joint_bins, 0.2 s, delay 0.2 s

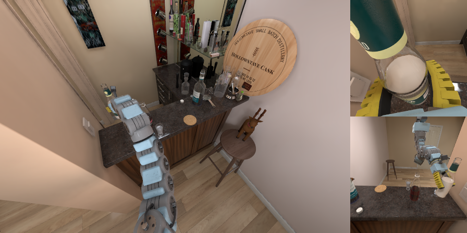R joints -16 19 20 19 41 -27 -10, 918 33 1269, 77 24 -59, 30 -95 2, 58. Torso joints 491. Base. Head -29 49. Camera 288 -38 1758, 58 -32 -75, -48 -88 0

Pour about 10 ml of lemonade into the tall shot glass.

137 137 128 118 136 125 90 133 129 128 128 128 128 128
